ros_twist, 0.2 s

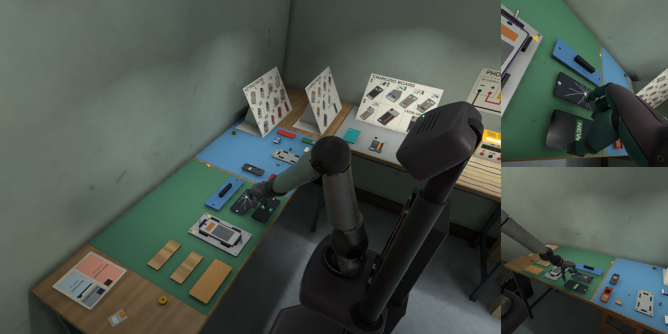R 442 -131 69, -5 -23 -97, 95 -32 2, 56, tips 15 -2 124, 15 95 125, 6 43 74, -10 41 66, -22 39 59. Base. Camera 46 742 1012, 36 -70 -62, -87 -49 5

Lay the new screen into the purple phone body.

twist: {linear: {x: -0.049, y: -0.107, z: -0.056}, angular: {x: -0.39, y: 0.05, z: 0.80}}
gripper: {position: 0.056}
thumb: {thumb_x: 0.000, thumb_y: 0.000, thumb_z: 0.000}
index: {index_x: 0.000, index_y: 0.000, index_z: 0.000}
middle: {middle_x: 0.000, middle_y: 0.000, middle_z: 0.000}
ring: {ring_x: 0.000, ring_y: 0.000, ring_z: 0.000}
little: {little_x: 0.000, little_y: 0.000, little_z: 0.000}
cmd_vel: {linear: {x: 0.000, y: 0.000}, angular: {z: 0.00}}
